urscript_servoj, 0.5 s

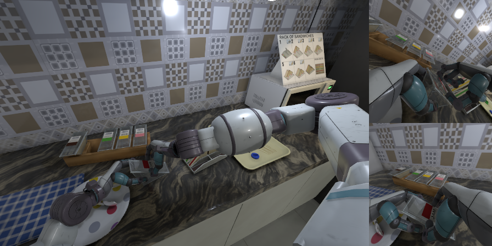R joints 94 68 -95 132 31 -49 107, 604 -159 83, 11 51 -86, 98 -20 1, 27, tips 24 25 134, 26 89 135, 9 56 79. L joints 38 22 -34 112 58 -47 47, 611 -126 60, -20 -88 -43, -97 22 0, 52, tips 21 -22 153, 29 -93 155, 5 -94 154. Torso joints 499. Base. Head -34 35. Camera 176 -50 594, 68 -46 -57, -56 -83 0
servoj([1.6434, 1.1955, -1.6592, 2.3007, 0.5338, -0.8530, 1.8651]) # right
rq_move(198) # right
set_thumb([0.024, 0.025, 0.134]) # right
set_index([0.026, 0.089, 0.135]) # right
set_middle([0.009, 0.056, 0.079]) # right
servoj([0.6715, 0.3808, -0.5911, 1.9480, 1.0109, -0.8249, 0.8233]) # left
rq_move(144) # left
set_thumb([0.021, -0.022, 0.153]) # left
set_index([0.029, -0.093, 0.155]) # left
set_middle([0.005, -0.094, 0.154]) # left
set_torso([0.499])
set_base([0.000, 0.000, 0.0000])
set_head([-0.5980, 0.6073])

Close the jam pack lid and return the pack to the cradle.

servoj([1.6496, 1.2023, -1.6545, 2.3057, 0.5498, -0.8535, 1.8546]) # right
rq_move(230) # right
set_thumb([0.026, 0.046, 0.127]) # right
set_index([0.028, 0.069, 0.127]) # right
set_middle([0.009, 0.055, 0.080]) # right
servoj([0.6718, 0.3793, -0.5917, 1.9490, 1.0118, -0.8245, 0.8237]) # left
rq_move(176) # left
set_thumb([0.027, -0.060, 0.143]) # left
set_index([0.029, -0.066, 0.148]) # left
set_middle([0.006, -0.080, 0.150]) # left
set_base([0.000, 0.000, -0.0002])
